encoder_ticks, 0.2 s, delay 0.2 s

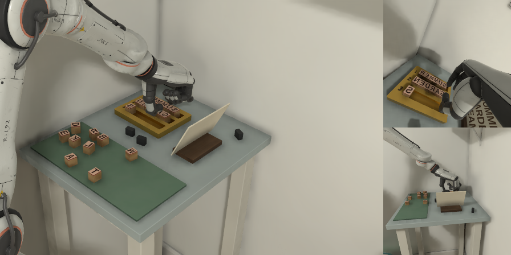R joints -8 18 108 -59 20 65, 728 61 51, 15 1 -99, 96 -25 14, 10, tips 25 44 155, 25 89 156, 9 61 106, -14 57 94, -31 56 84. Torso joints 386. Camera -270 -539 769, 74 38 -55, 49 -87 6
1956,2252,3279,1377,2276,2792,10,25,44,155,25,89,156,9,61,106,-14,57,94,-31,56,84,386

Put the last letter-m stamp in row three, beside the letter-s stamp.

1877,2219,3287,1269,2556,2959,5,25,49,153,25,85,155,9,61,101,-14,57,90,-30,56,81,386
